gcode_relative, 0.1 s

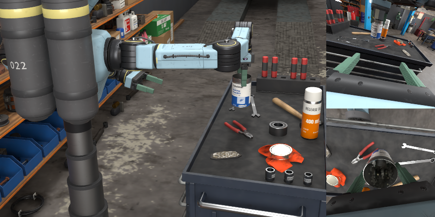R 334 -594 1098, 0 0 -100, 97 26 0, 77. L 305 -231 1064, -6 -96 -26, -100 6 0, 110. Camera -1416 -724 1709, 89 24 -39, 24 -97 -4

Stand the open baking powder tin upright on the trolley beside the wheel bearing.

T1 G91 G1 X2.9 Y-21.3 Z-2.7 A0.0 B0.0 C0.0 S67.3
